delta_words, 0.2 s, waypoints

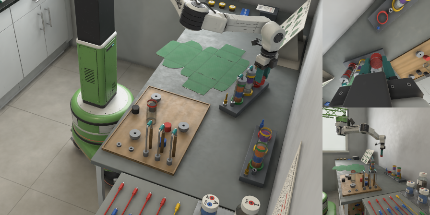R 503 1055 1464, 0 100 1, -76 0 -65, 35. Base. Camera 2121, 4 65 76, 100 -6 0

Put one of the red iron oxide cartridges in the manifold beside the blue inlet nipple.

R right 16 down 22 near 59 tipnear 1 cw 10 close 5 B500500500
